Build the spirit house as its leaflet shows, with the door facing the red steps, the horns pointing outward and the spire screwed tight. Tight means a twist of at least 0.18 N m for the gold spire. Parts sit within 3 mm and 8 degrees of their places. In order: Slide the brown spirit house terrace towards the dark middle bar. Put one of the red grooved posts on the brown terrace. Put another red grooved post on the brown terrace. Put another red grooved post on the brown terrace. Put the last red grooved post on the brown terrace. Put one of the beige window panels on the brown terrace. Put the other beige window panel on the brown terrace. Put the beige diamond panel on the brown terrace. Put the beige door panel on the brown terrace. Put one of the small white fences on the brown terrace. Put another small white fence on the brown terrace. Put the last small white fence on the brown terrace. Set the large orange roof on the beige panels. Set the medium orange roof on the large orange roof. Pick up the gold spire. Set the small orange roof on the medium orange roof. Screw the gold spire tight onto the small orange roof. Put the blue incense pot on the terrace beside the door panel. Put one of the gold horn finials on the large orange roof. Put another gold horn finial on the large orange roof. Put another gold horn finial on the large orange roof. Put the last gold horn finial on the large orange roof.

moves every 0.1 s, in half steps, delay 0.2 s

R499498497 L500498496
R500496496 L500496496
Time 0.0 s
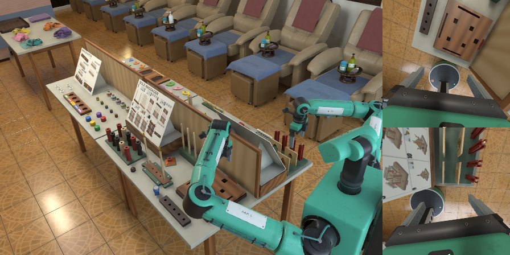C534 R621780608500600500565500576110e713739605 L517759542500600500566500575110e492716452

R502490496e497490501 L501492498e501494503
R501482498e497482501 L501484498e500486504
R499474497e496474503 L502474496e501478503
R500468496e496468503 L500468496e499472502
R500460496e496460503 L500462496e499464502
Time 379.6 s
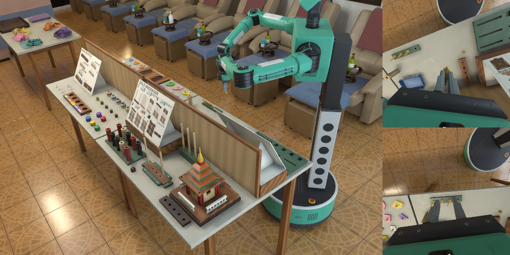C534 R539785807499600500557500418032e601696865 L538762727499600501514501401008e558694633

R442566455498568502500 L520440406500484498500e552476422
R447568458498566502500 L520438408500486498500e558474421
R454572466500554502500 L520436408498486498500
R464572475500542502500 L520436408498486498500
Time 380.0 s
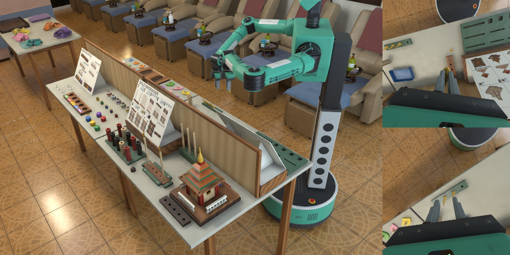C534 R525802796500600500505500400032e591708850 L542748705499600501526501403008e570689615

R481562485500524502500 L520438408500486500500
R493546497 L521438410500486500500
R500524502 L521438410500486498500
L520442416498486498500
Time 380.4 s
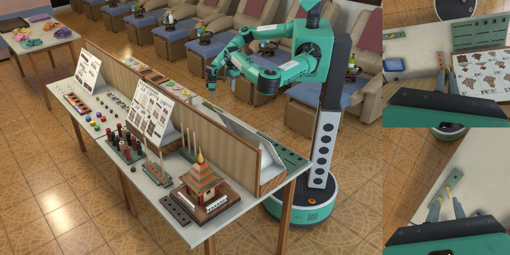C534 R520815792500600501485501401032e587717841 L546735685499600501536501407008e585687599

L515454434498488498500
L509466455500492498500
R500498502 L506484478
L503494493
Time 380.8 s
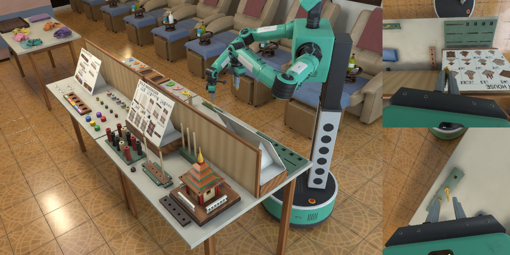C534 R520816792499600501485501401032e587718841 L549725671499600501543501410008e596688591

hold
hold
hold
hold
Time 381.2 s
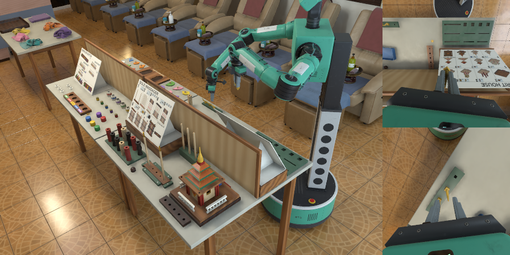C534 R520816792499600501485501401032e587718841 L549724669500600501544500410008e597688591

R503498504 L505498503
R503498505 L505498507
R503498505
hold
hold
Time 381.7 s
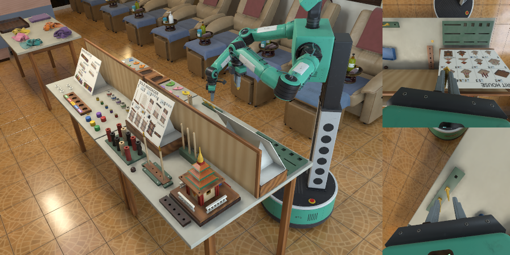C534 R520816792499600501485501401032e587718841 L549724670500600501544501410008e597688591

R505512495
R504528489498500498500
R504544491
R504550497
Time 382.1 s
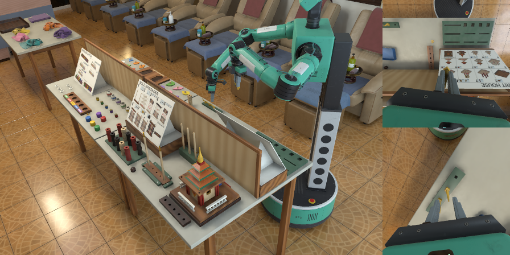C534 R520819791500600500485500401032e587720839 L549724670500600501544501410008e597688591

R502546502500500500500
R502538502
R504520499
R504506501
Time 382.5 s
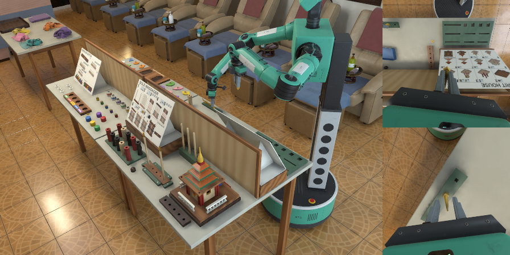C534 R520829791501600500485500401032e587727835 L549724670500600501544501410008e597688591

hold
R502498502500500500468
hold
hold
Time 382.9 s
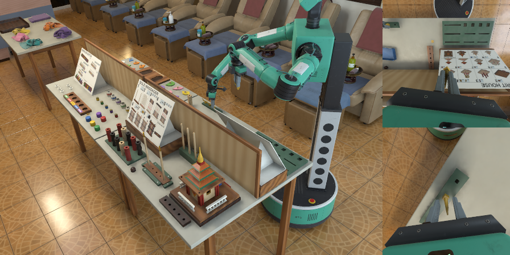C534 R520830791501600500485500401025e588727835 L549724670500600501544501410008e597688591

hold
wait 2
R502472502
R502444502e495462515
R502414502
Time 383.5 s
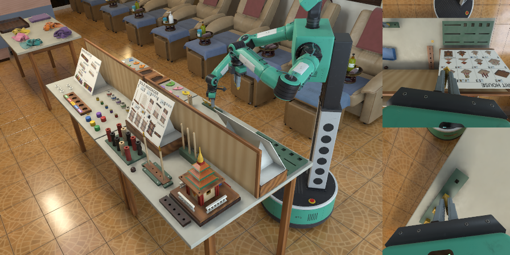C534 R520830791501600500485500401008e587726836 L549724670500600501544501410008e597688591

R504396501
R509386506
R519388515500494500500
R536398527500472500500
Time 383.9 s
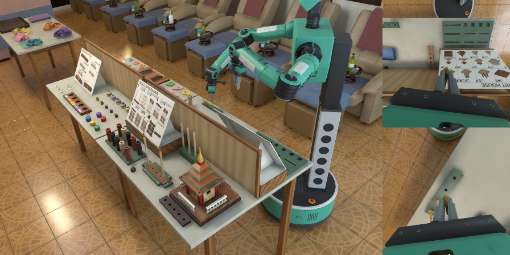C534 R520808791500600500485500401008e587712843 L549724670500600501544501410008e597688591

R551406541500450498500
R563416551500438498500
R568422556500436498500
R571426557500438498500e556452568
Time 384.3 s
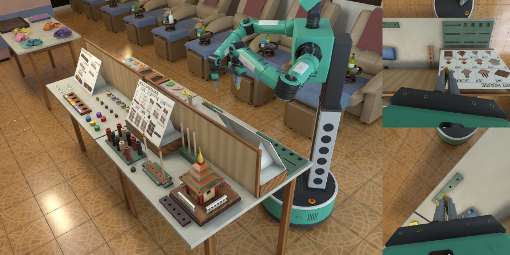C534 R530788799500600500516500401008e595699858 L549724670500600501544501410008e597688591

R571426557500438498500e560454564
R570426555500438498500e563458559
R570426555500438498500
R571424557500438498500 L502496502
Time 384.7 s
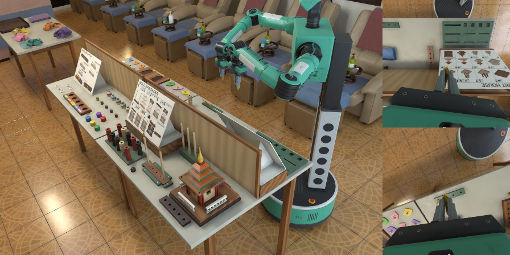C534 R542774809500600500553500415008e608689873 L549724670500600501544501410008e597688591

R571424557502436500500
R571424557502436500500
R570426555500438498500
R570426555500438498500
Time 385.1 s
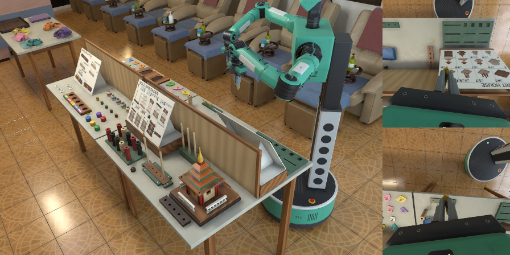C534 R558756822499600500588501453008e626683885 L549724670500600501544501410008e597688591

R571426557500438498500e586484534
R571424557500438498500 Le498490502
R570424555502438498500
R570426553502438500500
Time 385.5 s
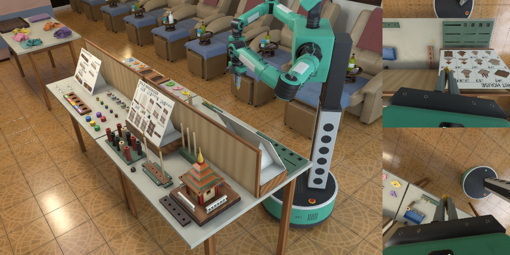C534 R573740834499600499600501496008e646680893 L549724670500600501544501410008e597687591

R566430552500440498500
R551444543500452498500
R536460529502468498500
R519480515502482498500
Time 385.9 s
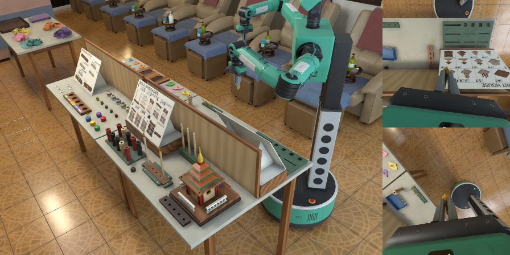C534 R585727844499600499594501533008e663681897 L549724670500600501544501410008e597686591

hold
R502498500
hold
hold
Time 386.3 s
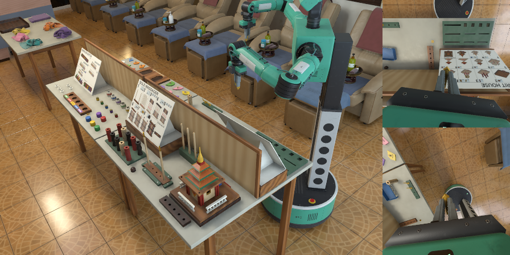C534 R588724846500600500590500544008e665682897 L549724670500600501544500410008e597686591

hold
hold
hold
R502500498
